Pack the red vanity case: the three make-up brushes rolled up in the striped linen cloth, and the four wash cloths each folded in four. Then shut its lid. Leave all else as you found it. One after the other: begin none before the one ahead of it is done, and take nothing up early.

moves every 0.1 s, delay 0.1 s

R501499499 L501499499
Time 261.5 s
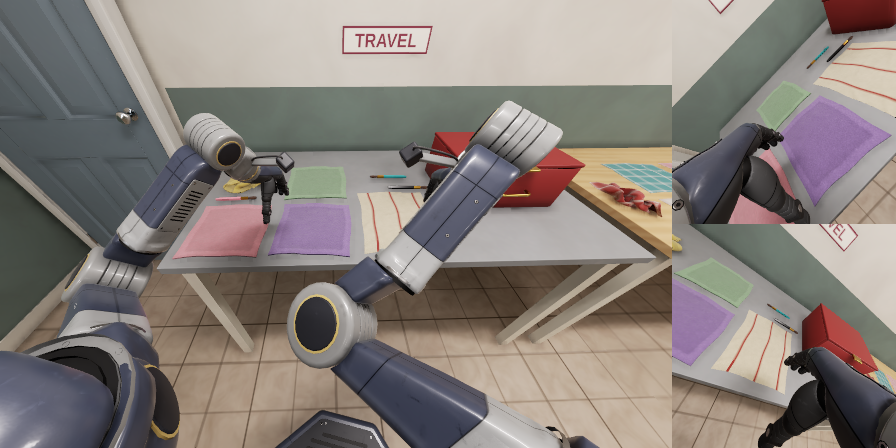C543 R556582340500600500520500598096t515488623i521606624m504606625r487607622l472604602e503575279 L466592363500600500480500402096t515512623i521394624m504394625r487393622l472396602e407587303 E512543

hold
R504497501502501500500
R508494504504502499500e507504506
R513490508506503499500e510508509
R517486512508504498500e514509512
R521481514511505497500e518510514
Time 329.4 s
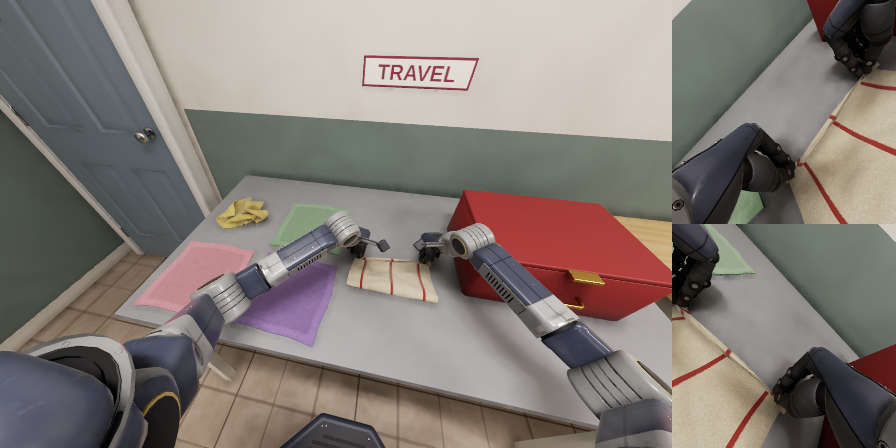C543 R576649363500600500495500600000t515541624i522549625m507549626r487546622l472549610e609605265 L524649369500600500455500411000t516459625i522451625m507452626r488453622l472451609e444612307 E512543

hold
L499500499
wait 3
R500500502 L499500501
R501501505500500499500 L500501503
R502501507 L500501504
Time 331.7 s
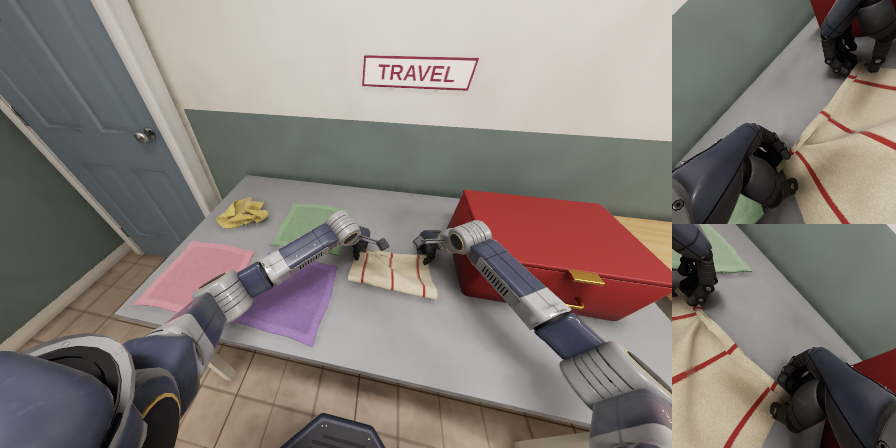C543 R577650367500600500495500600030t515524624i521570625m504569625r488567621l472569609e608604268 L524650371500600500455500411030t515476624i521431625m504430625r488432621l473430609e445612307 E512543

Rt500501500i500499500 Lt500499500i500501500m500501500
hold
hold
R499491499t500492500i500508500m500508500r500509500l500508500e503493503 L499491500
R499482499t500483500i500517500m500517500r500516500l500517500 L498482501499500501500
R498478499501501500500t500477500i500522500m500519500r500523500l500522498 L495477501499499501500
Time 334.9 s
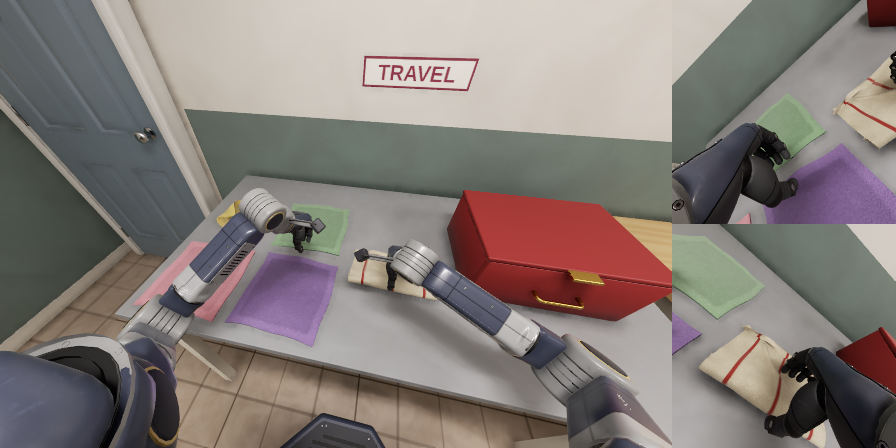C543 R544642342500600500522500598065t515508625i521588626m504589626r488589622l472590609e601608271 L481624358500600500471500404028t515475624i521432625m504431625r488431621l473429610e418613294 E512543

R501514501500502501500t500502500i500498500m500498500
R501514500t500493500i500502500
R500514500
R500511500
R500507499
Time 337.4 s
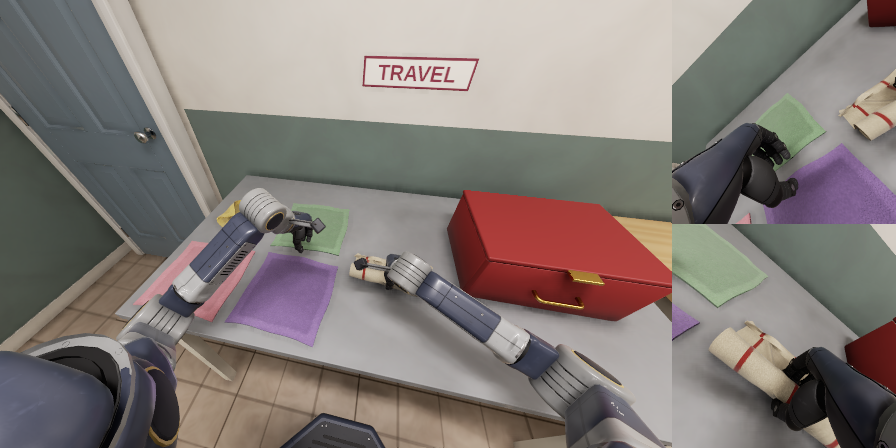C543 R544651343500600500524500597016t516530623i521562625m504559624r487558621l472561610e600612269 L481624358500600500471500404028t515475624i521432625m504431625r488431621l473429610e418613294 E512543

Rt500509498l501496500
Rt500506499i500494499
Rt499504499i500495499m500499500
Rt499503500i500496500r500501500
Rt499503500m500500501l500498499
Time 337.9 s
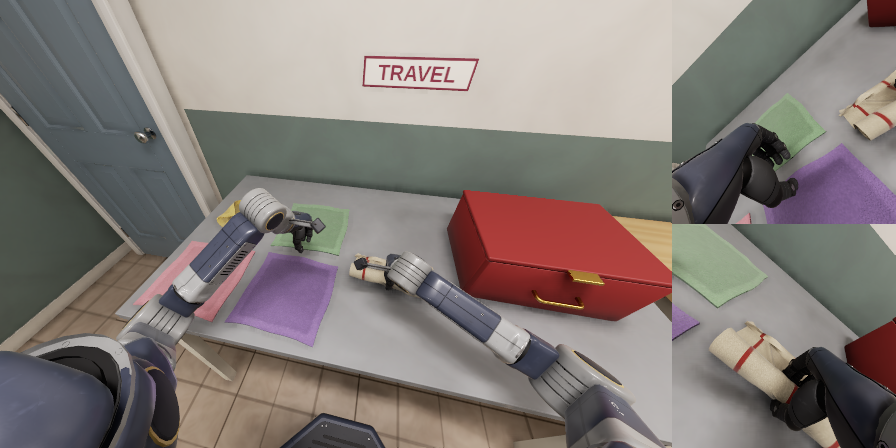C543 R544651343500600500524500597017t516528624i521561625m504558624r487557621l472558610e600612269 L481624358500600500471500404028t515475624i521432625m504431625r488431621l473429610e418613294 E512543

Rt499503500i500497500l500498499
Rl500497499
Ri500497499m500499500r500501500
hold
hold
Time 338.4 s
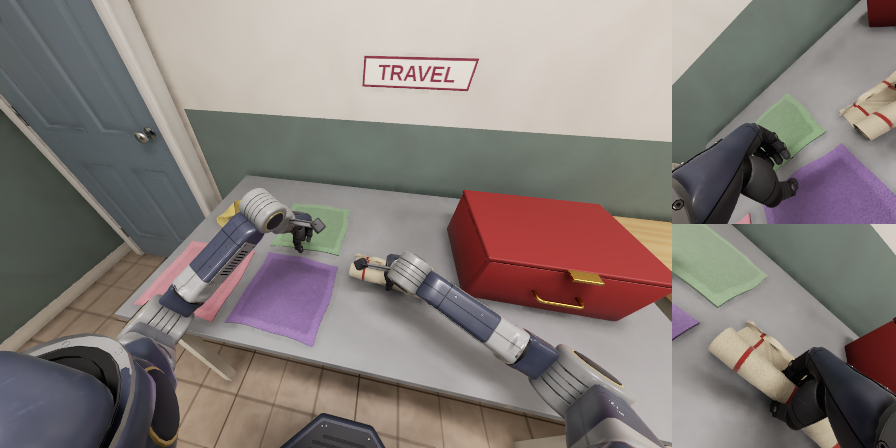C543 R544651343500600500524500597017t516527625i521560626m504558625r487559621l472556609e600612269 L481624358500600500471500404028t515475624i521432625m504431625r488431621l473429610e418613294 E512543

Rt499503499
R501500499r500501500
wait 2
Ri500498500
Rr500501500
Rt500507499i500496499m500499500
Rt500512498i500493498m500497499
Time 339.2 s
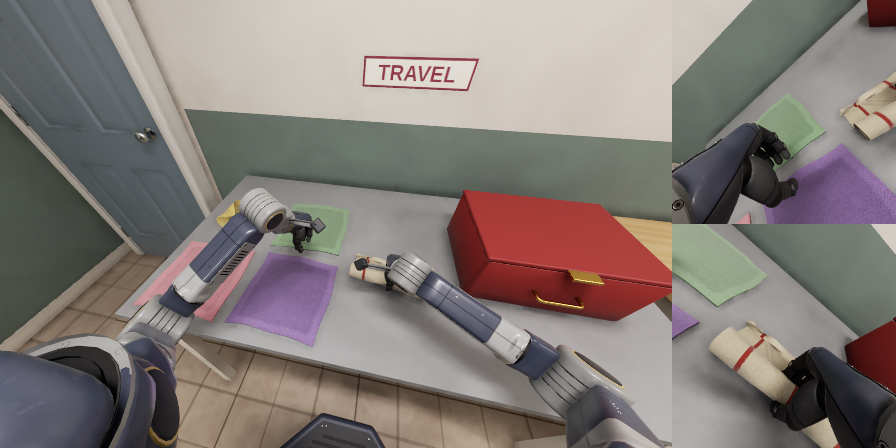C543 R544651343500600500524500597017t516527624i521560626m504558625r487560621l472556609e600612269 L481624358500600500471500404028t515475624i521432625m504431625r488431621l473429610e418613294 E512543

Rt501517496i499491497m500496499r500499500
Ri499490497
Rl500498500
Rt500514496
Rt500516495r500499500
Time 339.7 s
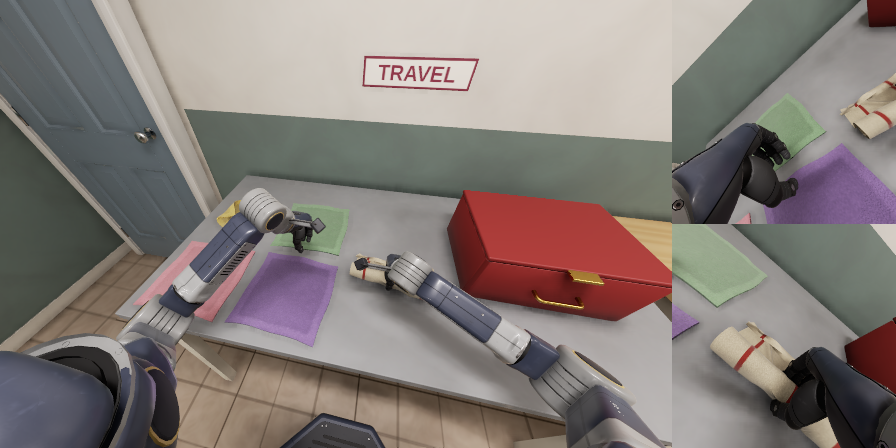C543 R544651343500600500524500597014t516528625i521559626m504556625r487560621l472555609e600612269 L481624358500600500471500404028t515475624i521432625m504431625r488431621l473429610e418613294 E512543

Rl501498500
Rm500497499
hold
hold
R500496499t500516496
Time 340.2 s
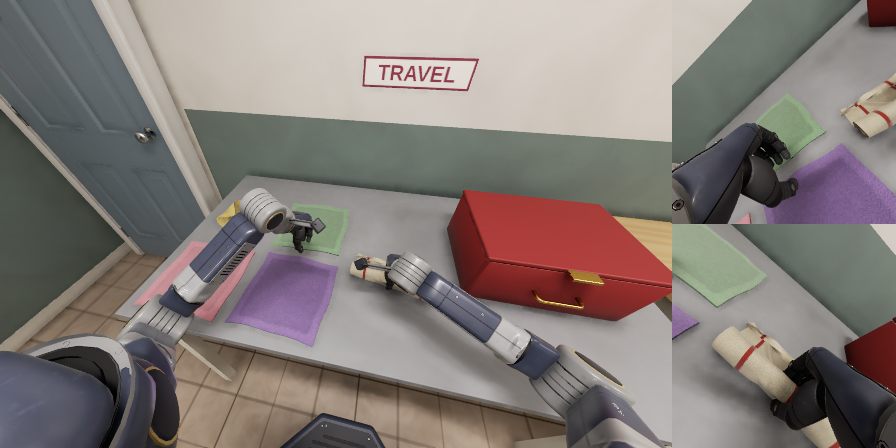C543 R544651343500600500524500597014t516529624i521559626m504556625r487559621l472555610e600612269 L481624358500600500471500404028t515475624i521432625m504431625r488431621l473429610e418613294 E512543

R500492498
R499487498500500499500t500514497
R499483498t500511497i500492498e501491508
R499482497t500511497l500499500e502491507
R499482496t500512497i500492498e502493505
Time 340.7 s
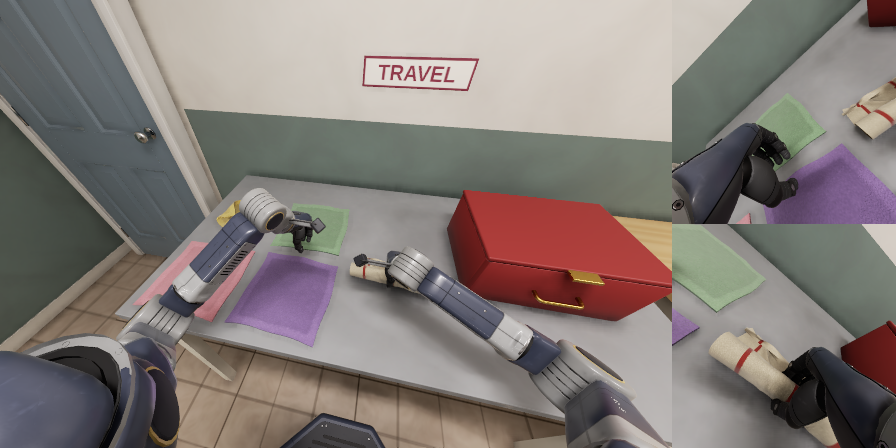C543 R544645343501600500524500597013t516530624i521558626m504557626r487559621l472554609e600609271 L481624358500600500471500404028t515475624i521432625m504431625r488431621l473429610e418613294 E512543

R499482494t500514496i500492497m501495498e502494505
R500483493t501515496i499491497
R499483493t501515496l500499500 L500499499
R498483493500499500500i499491497
R498484492m500495498
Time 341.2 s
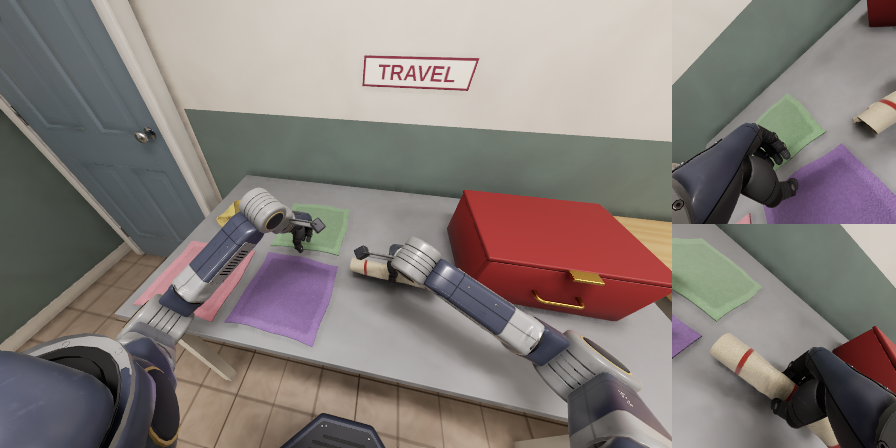C543 R543635340500600500524500597008t516533624i520557626m505555625r487559621l472553610e601606273 L481624358500600500471500404028t515475624i521432625m504431625r488431621l473429610e418613294 E512543

R499483492t500514496l500499499
R499483493500499500500
R499483493
R499484493500499500500i500490497l501499500e502491505
R498484493500499500500
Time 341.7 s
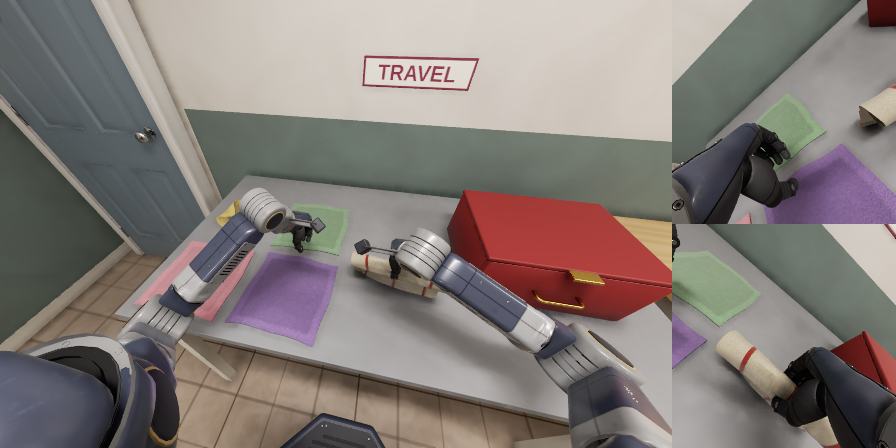C543 R543626336500600500522500598008t516533624i521557626m504554625r487559621l472553609e602603276 L481624358500600500471500404028t515475624i521432625m504431625r488431621l473429610e418613294 E512543

R499487494m500496499
R499491496l500498500
R500495498
hold
Rt500515495
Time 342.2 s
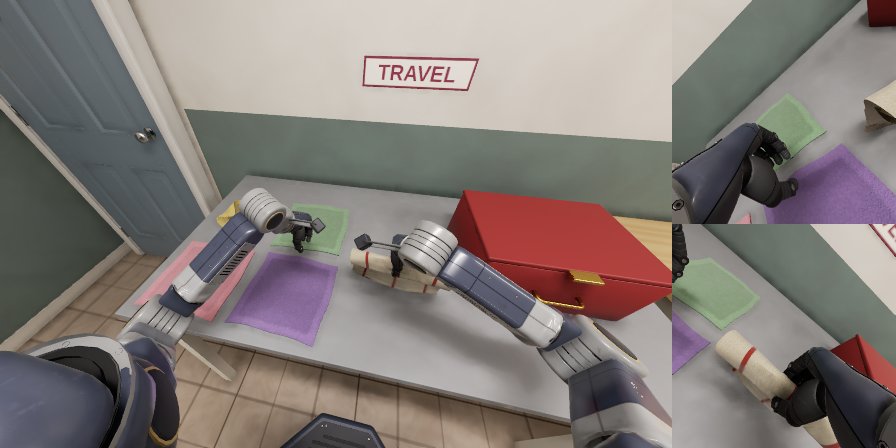C543 R542621334500600500521500598008t516532624i521557626m504554625r487559621l472552610e602601277 L481624358500600500471500404028t515475624i521432625m504431625r488431621l473429610e418613294 E512543

hold
hold
hold
hold
hold
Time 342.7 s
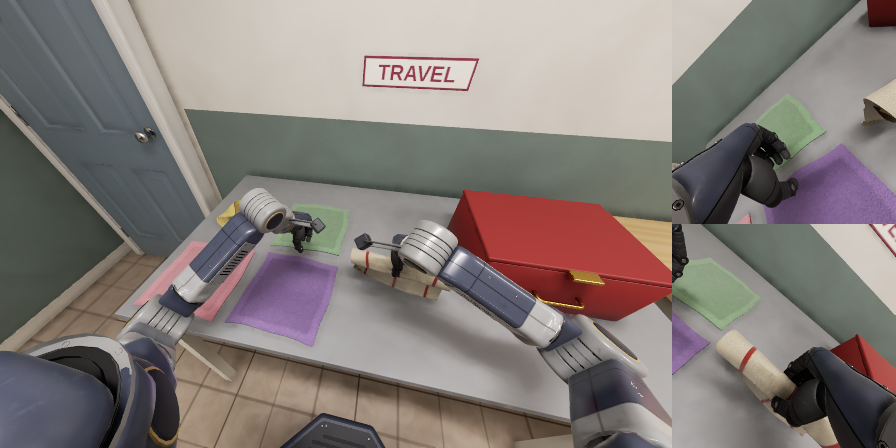C543 R542621334500600500521500598008t516533624i521557626m504554625r487559621l472552610e602601277 L481624358500600500471500404028t515475624i521432625m504431625r488431621l473429610e418613294 E512543

hold
hold
hold
hold
hold
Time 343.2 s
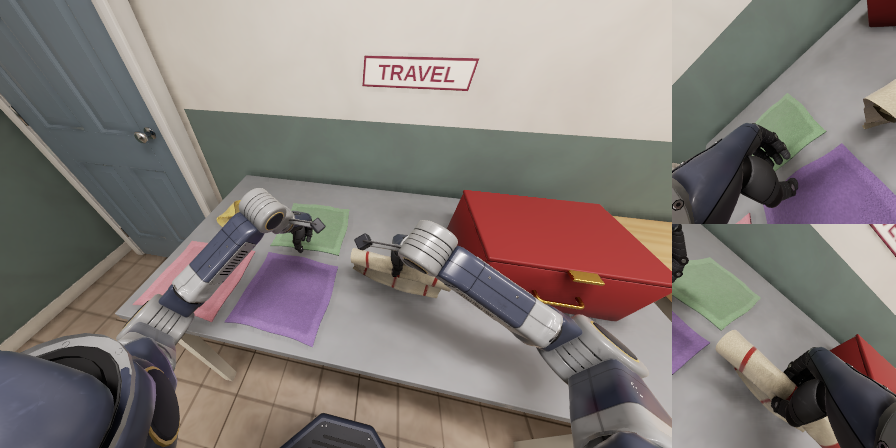C543 R542621334500600500521500598008t516533624i521557626m504554625r487559621l472552610e602601277 L481624358500600500471500404028t515475624i521432625m504431625r488431621l473429610e418613294 E512543

hold
hold
hold
hold
hold
hold
